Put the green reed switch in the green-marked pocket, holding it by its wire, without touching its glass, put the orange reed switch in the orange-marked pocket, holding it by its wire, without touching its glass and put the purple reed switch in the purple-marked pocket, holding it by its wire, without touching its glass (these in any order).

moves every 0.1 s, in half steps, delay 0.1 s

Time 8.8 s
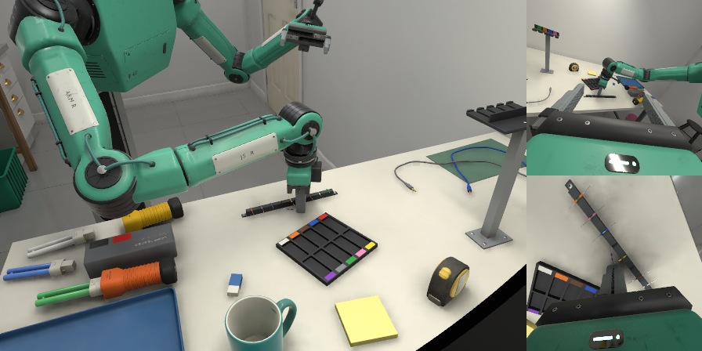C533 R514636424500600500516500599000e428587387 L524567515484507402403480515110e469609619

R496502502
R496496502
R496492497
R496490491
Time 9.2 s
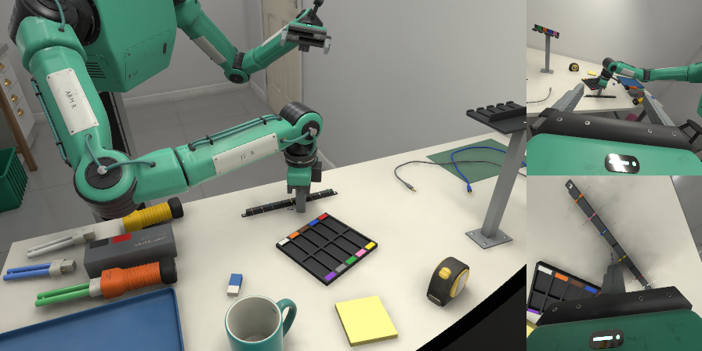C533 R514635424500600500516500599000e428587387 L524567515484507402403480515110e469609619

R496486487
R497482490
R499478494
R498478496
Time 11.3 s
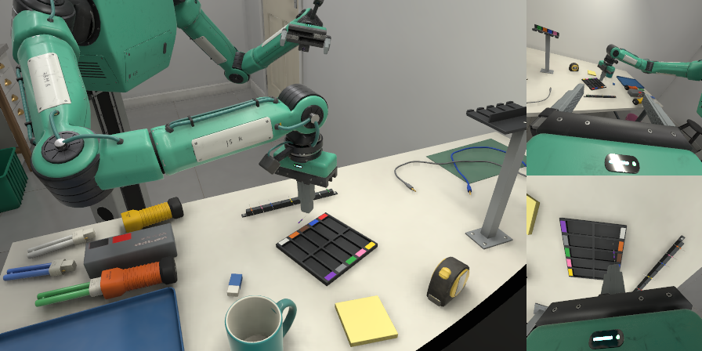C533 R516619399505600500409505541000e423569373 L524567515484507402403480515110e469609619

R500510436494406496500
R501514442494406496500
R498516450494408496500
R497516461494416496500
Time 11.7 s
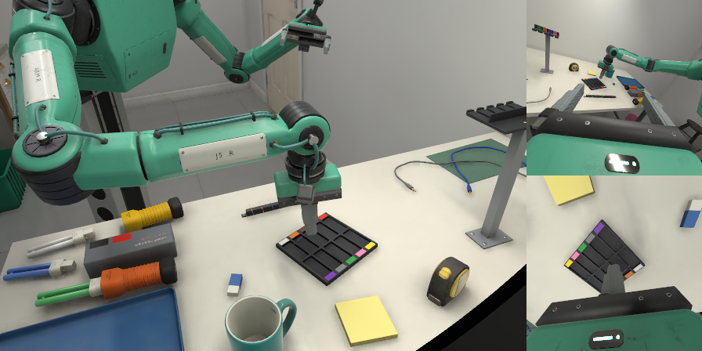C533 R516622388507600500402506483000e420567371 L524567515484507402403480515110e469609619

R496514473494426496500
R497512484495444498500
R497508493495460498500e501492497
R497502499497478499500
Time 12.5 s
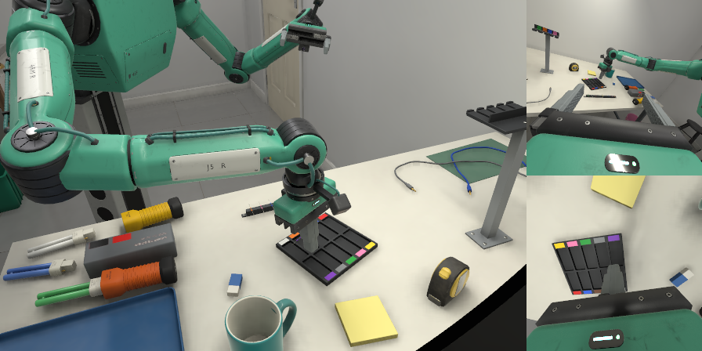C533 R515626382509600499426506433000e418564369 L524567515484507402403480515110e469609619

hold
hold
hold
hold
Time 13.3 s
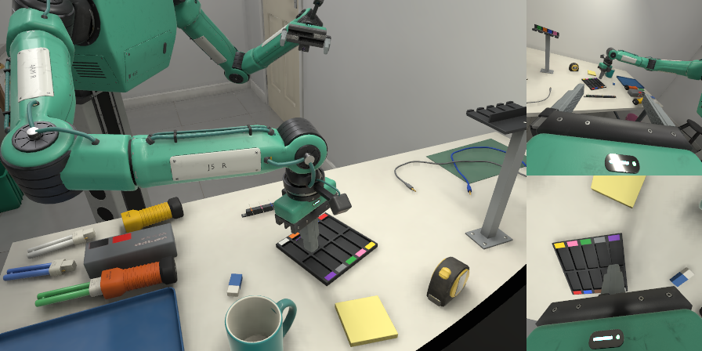C533 R515626382509600499426506433000e418564369 L524567515484507402403480515110e469609619

hold
hold
hold
hold
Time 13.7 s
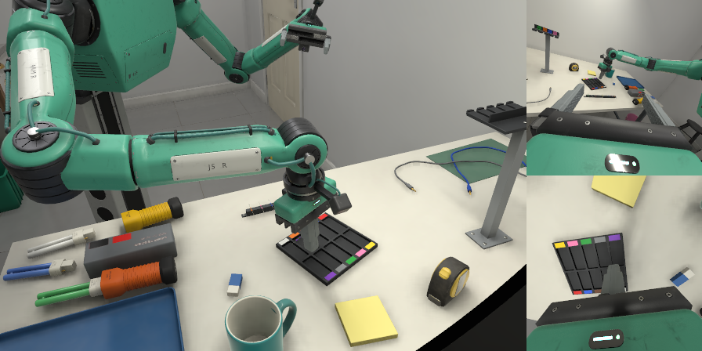C533 R515626383509600499426506433000e418564369 L524567515484507402403480515110e469609619

hold
hold
hold
hold
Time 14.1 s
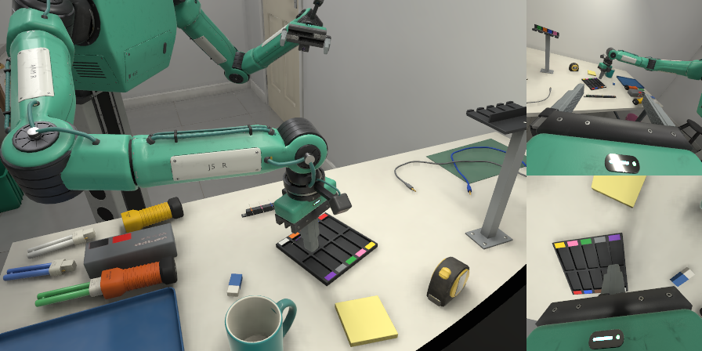C533 R515626383509600499426506433000e418564369 L524567515484507402403480515110e469609619

hold
hold
hold
hold
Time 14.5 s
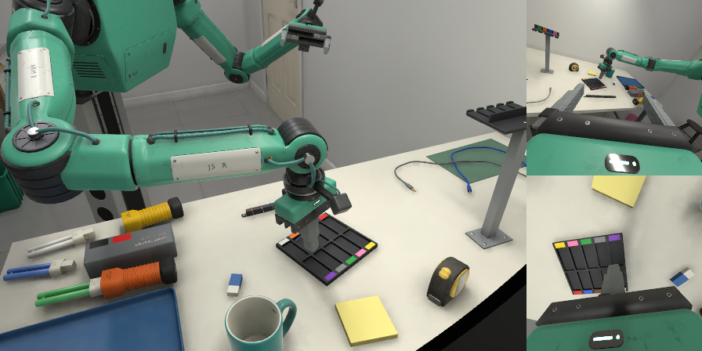C533 R515626383509600499426506433000e418564369 L524567515484507402403480515110e469609619

hold
hold
hold
hold
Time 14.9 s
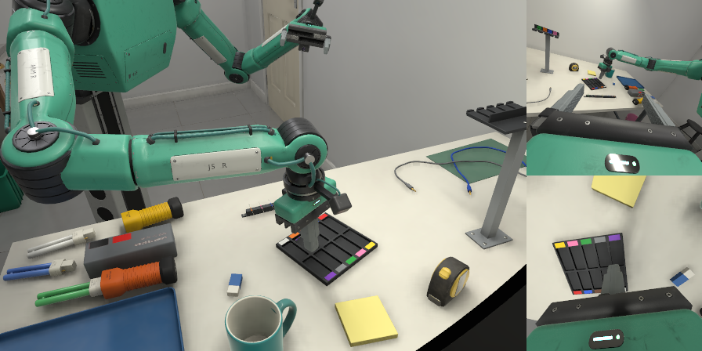C533 R515626383509600499426506433000e418564369 L524567515484507402403480515110e469609619

hold
hold
hold
hold
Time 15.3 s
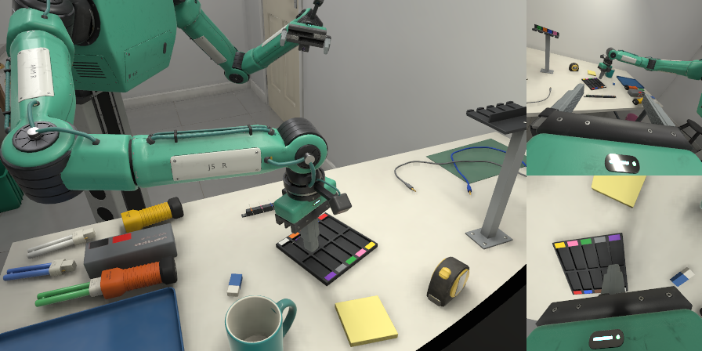C533 R515626382509600499426506433000e418564369 L524567515484507402403480515110e469609619

hold
hold
hold
hold
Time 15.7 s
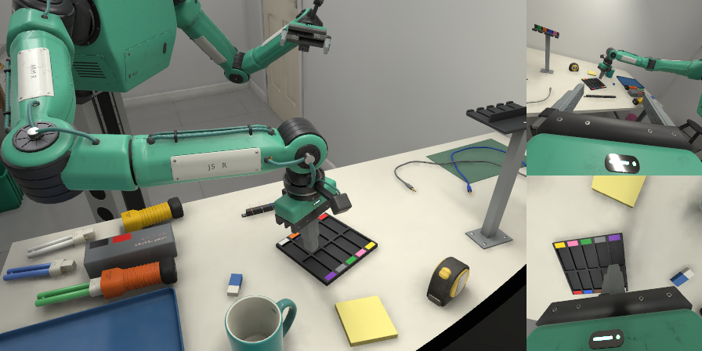C533 R515626382509600499426506433000e418564369 L524567515484507402403480515110e469609619

hold
hold
hold
hold
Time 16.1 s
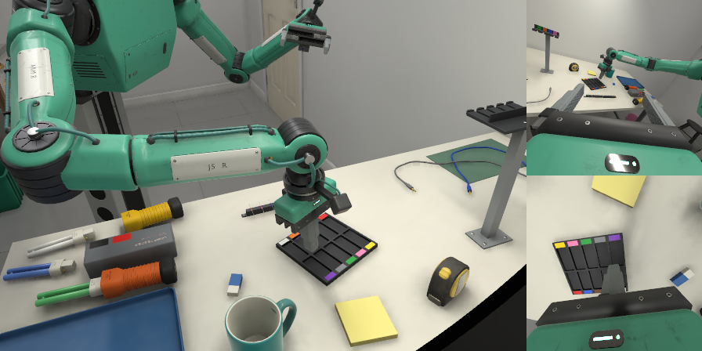C533 R515626383509600499426506433000e418564369 L524567515484507402403480515110e469609619

hold
hold
hold
hold
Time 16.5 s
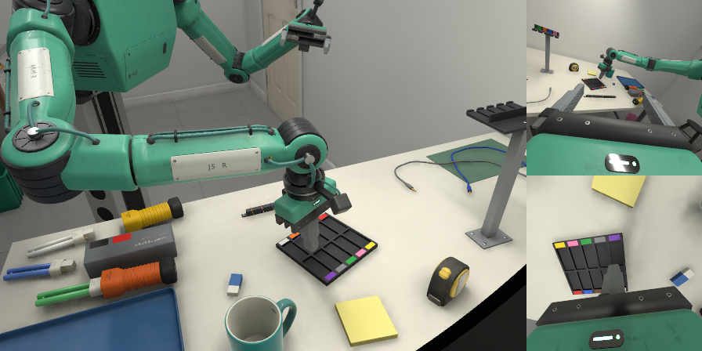C533 R515626383509600499426506433000e418564369 L524567515484507402403480515110e469609619

hold
hold
hold
hold
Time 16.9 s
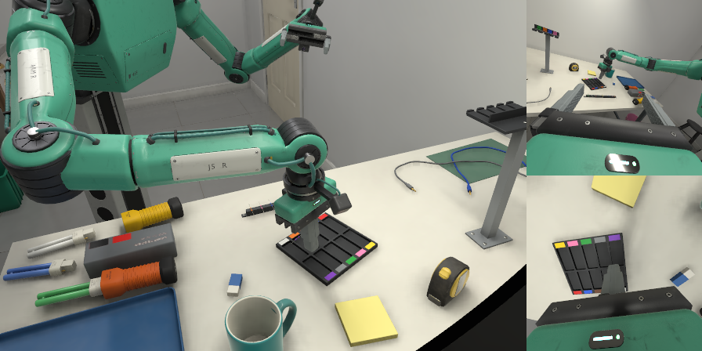C533 R515626383509600499426506433000e418564369 L524567515484507402403480515110e469609619

hold
hold
hold
hold
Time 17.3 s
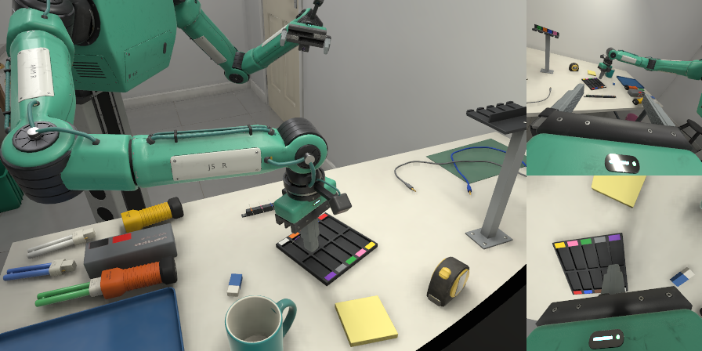C533 R515626383509600499426506433000e418564369 L524567515484507402403480515110e469609619

hold
hold
hold
hold
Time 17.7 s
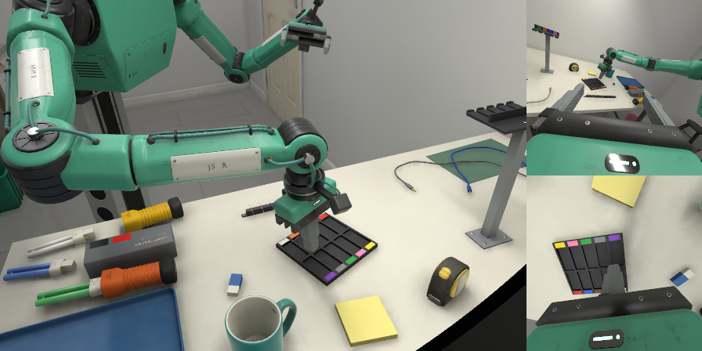C533 R515626383509600499426506433000e418564369 L524567515484507402403480515110e469609619

hold
hold
hold
hold
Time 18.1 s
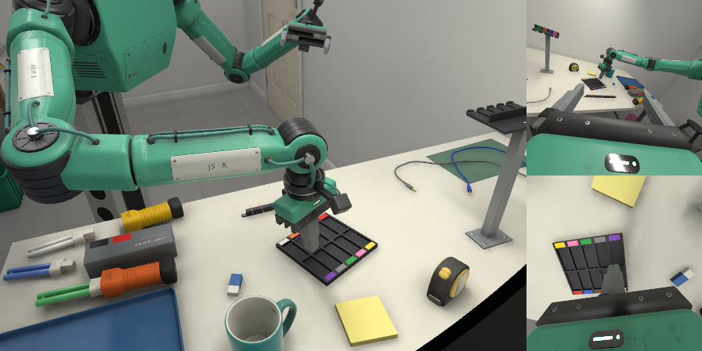C533 R515626383509600499426506433000e418564369 L524567515484507402403480515110e469609619

hold
hold
hold
hold
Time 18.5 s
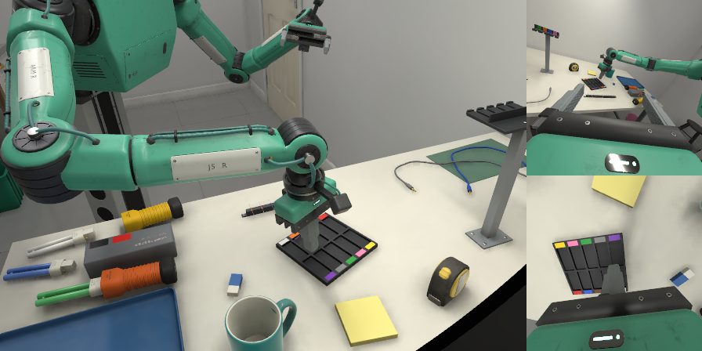C533 R515626383509600499426506433000e418564369 L524567515484507402403480515110e469609619

hold
hold
hold
hold
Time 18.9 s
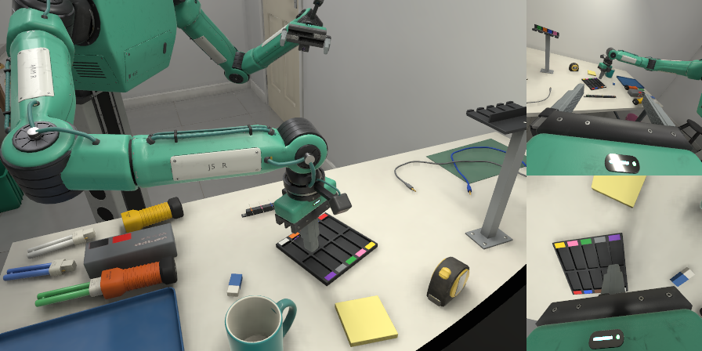C533 R515626383509600499426506433000e418564369 L524567515484507402403480515110e469609619

hold
hold
hold
hold
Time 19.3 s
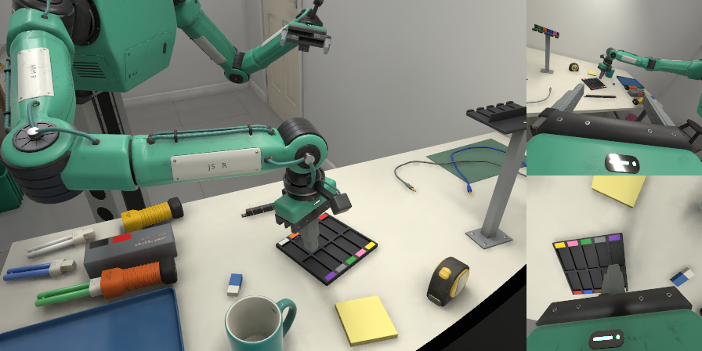C533 R515626383509600499426506433000e418564369 L524567515484507402403480515110e469609619

hold
hold
hold
hold
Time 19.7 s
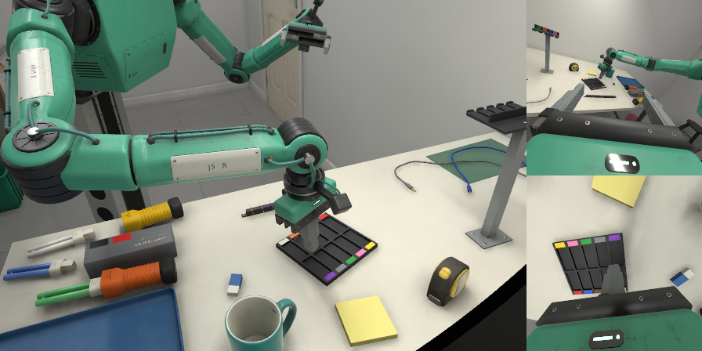C533 R515626383509600499426506433000e418564369 L524567515484507402403480515110e469609619

hold
hold
hold
hold
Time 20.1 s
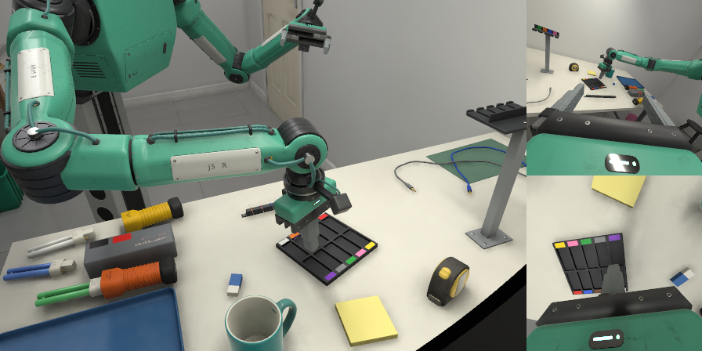C533 R515626383509600499426506433000e418564369 L524567515484507402403480515110e469609619

hold
hold
hold
hold
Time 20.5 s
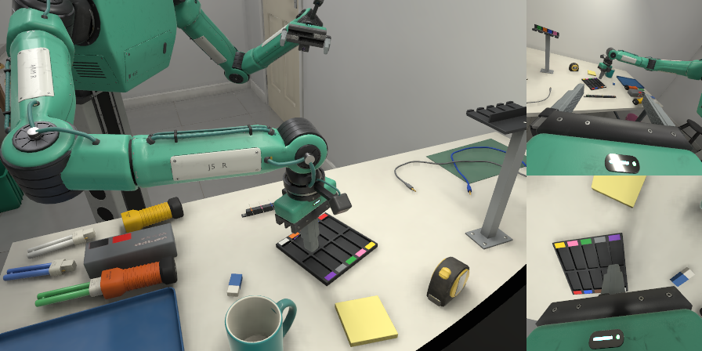C533 R515626383509600499426506433000e418564369 L524567515484507402403480515110e469609619

hold
hold
hold
hold
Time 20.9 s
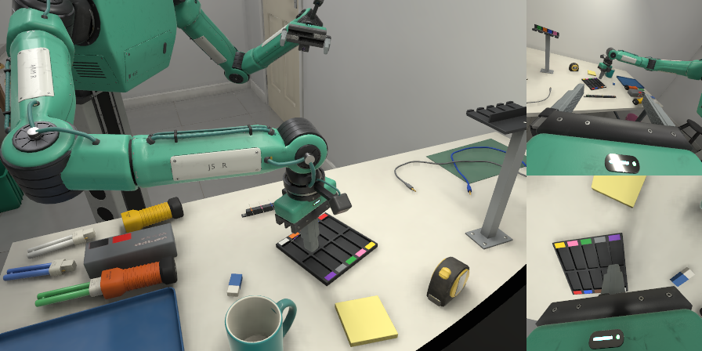C533 R515626383509600499426506433000e418564369 L524567515484507402403480515110e469609619

hold
hold
hold
hold
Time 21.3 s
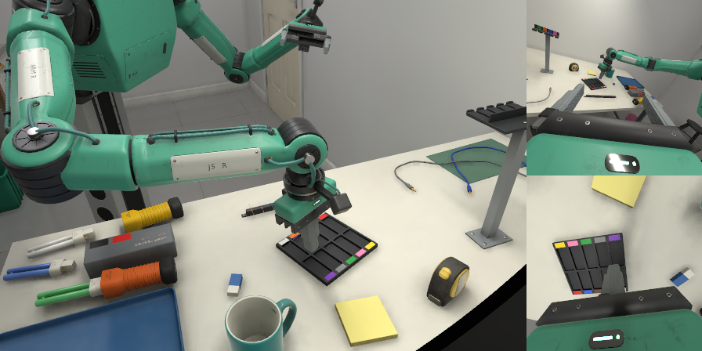C533 R515626383509600499426506433000e418564369 L524567515484507402403480515110e469609619

hold
hold
hold
hold
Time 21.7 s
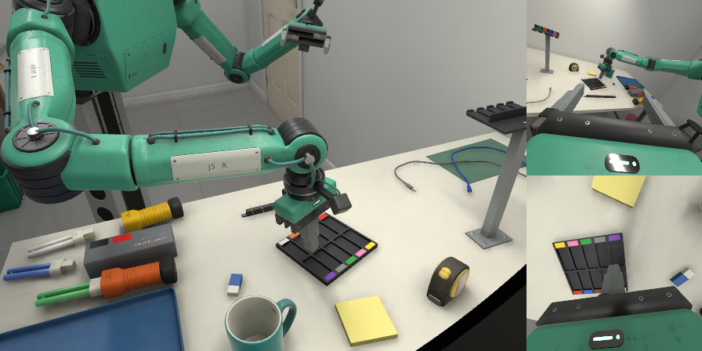C533 R515626383509600499426506433000e418564369 L524567515484507402403480515110e469609619

hold
hold
hold
hold
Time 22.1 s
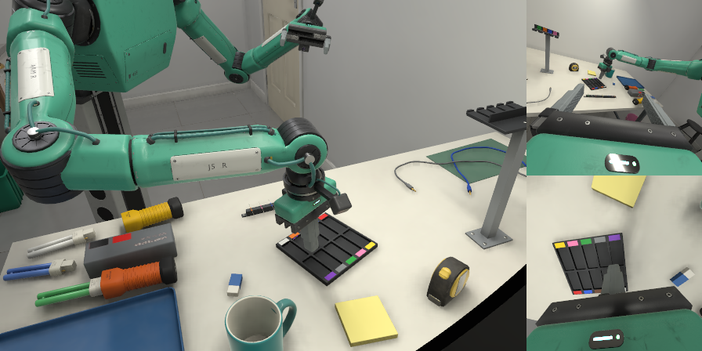C533 R515626383509600499426506433000e418564369 L524567515484507402403480515110e469609619

hold
R498486501500500500510
R497474504500502500509
R498466505502508499500
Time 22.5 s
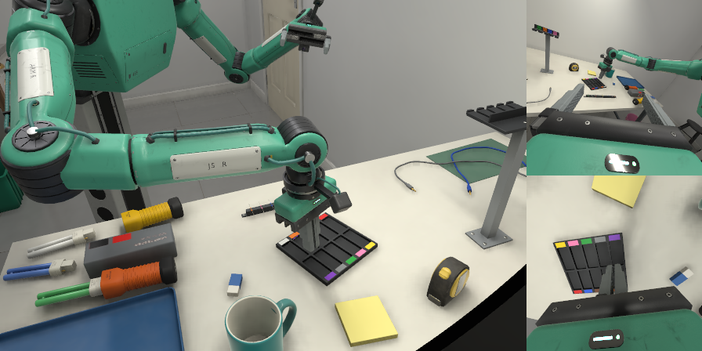C533 R515624383508600499425506434008e418564369 L524567515484507402403480515110e469609619

R498468505503520501500
R498474505506544504500
R500480509509566505500
R501486511510580506500
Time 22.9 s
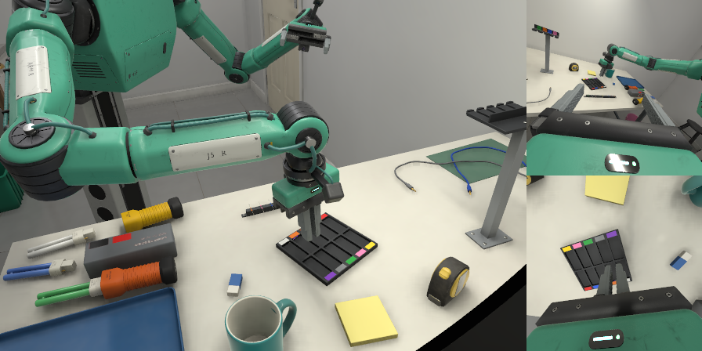C533 R515619384507600501413507452008e418563369 L524567515484507402403480515110e469609619

R501486511509586509500
R501488511509590509500
R499490512507590510500
R498496510507590510500e513506509
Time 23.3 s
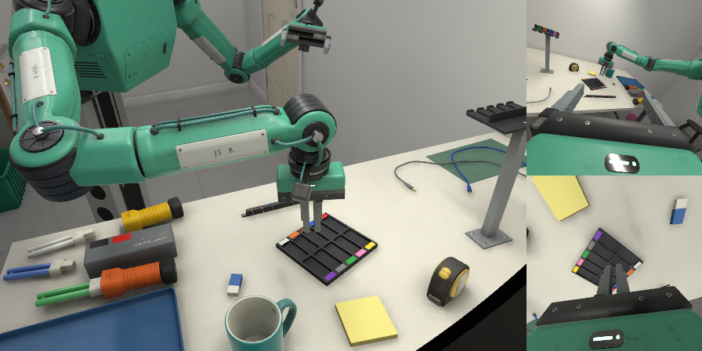C533 R516616386503600504401503513008e421565370 L524567515484507402403480515110e469609619

R495498509505590511500e512504507
R495498509505590511500
R495500509503590512500
R495500507504590513500
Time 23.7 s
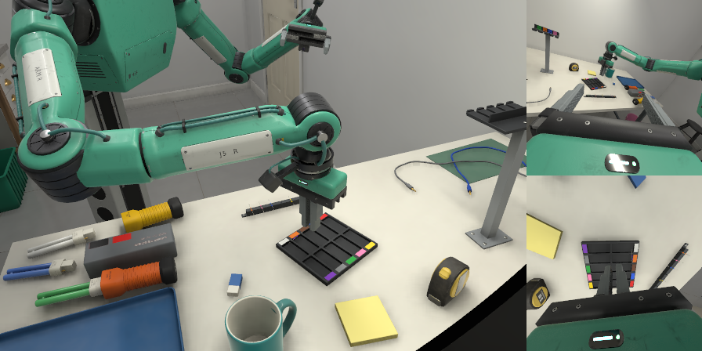C533 R515616387500600508429494570008e422566372 L524567515484507402403480515110e469609619

R493502508502590514500
R490504507501590515500
R490508507501590515500
R487508506501590515500
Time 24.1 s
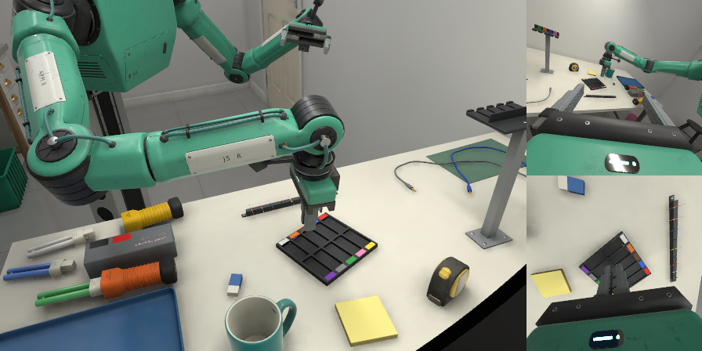C533 R514618389495599511495488599008e423570374 L524567515484507402403480515110e469609619

R487508506499590516500e503510505
R486510507498588519500e503508505
R486510507496588520500
R486510507496588520500
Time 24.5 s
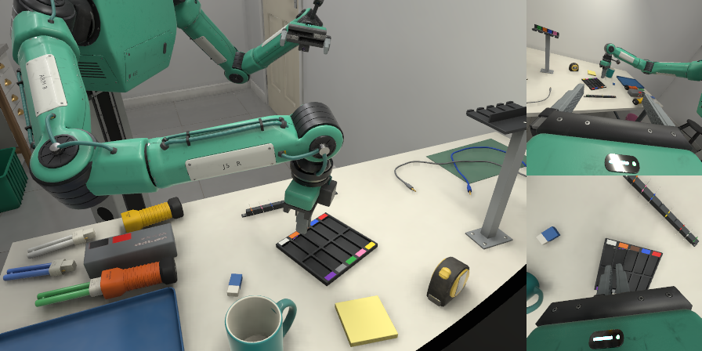C533 R512620390491599514550492586008e423571374 L524567515484507402403480515110e469609619

R486510507496590520500
R483512506494588520500
R484512508492588521500
R484512508491588522500
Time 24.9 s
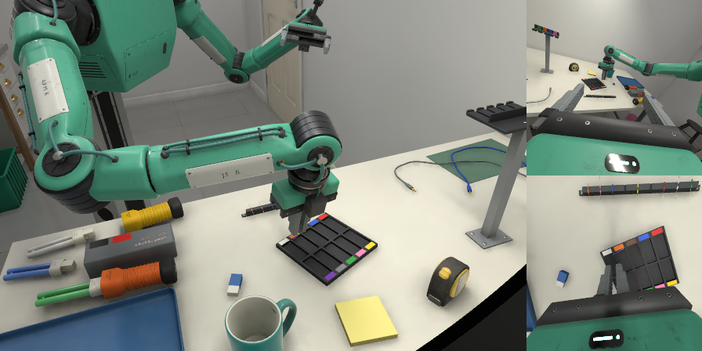C533 R509623391487597518595507531008e422576376 L524567515484507402403480515110e469609619

R485510510491588522500
R486510509492588524500e502512508
R486510509492584524500e503510507
R489508505489578523500
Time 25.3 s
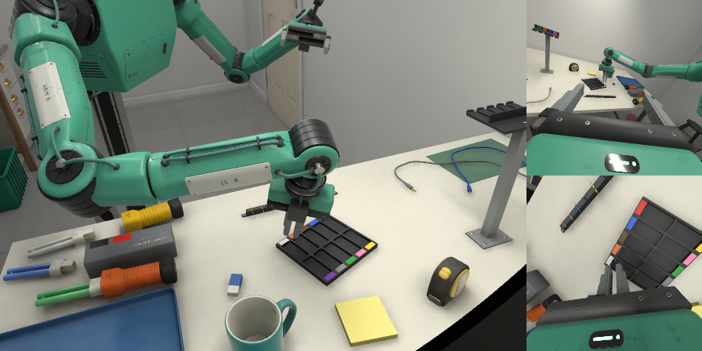C533 R506625393483596522592524469008e422579378 L524567515484507402403480515110e469609619

R491506504490568520500
R494504505492552515500
R494502505494536512500
R497500504496520506500
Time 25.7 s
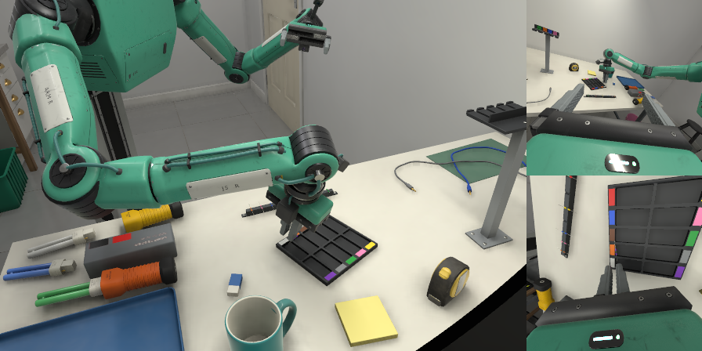C533 R505627394480595523570530435008e422581379 L524567515484507402403480515110e469609619

R498498501499510503500
R498498501
hold
hold
hold
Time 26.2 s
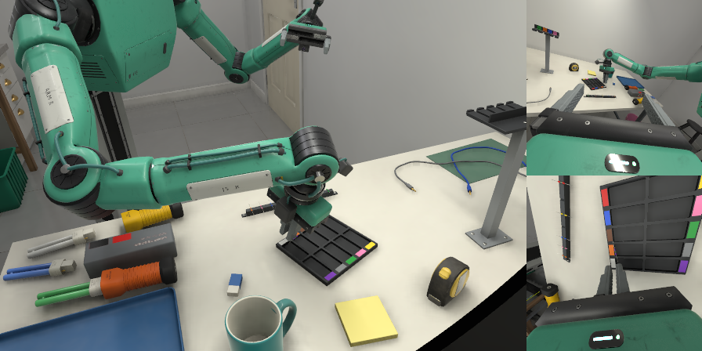C533 R505627394480595524566531432008e422581379 L524567515484507402403480515110e469609619

hold
R500506500504496503500
R499514498508492503500
R500516500508494503500
R497514499505496502500
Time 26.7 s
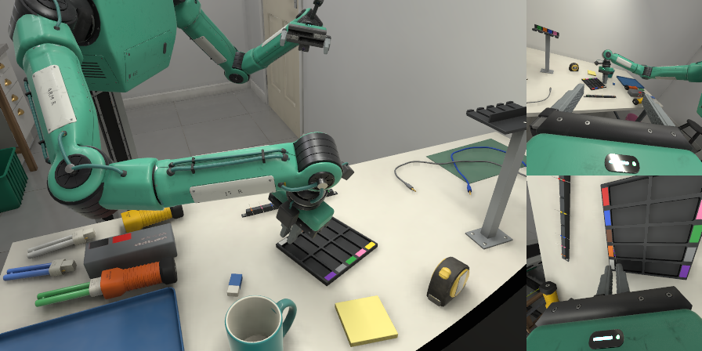C533 R505629393477594527568535436008e423582380 L524567515484507402403480515110e469609619

R498512501
R498508501
R498504501
hold
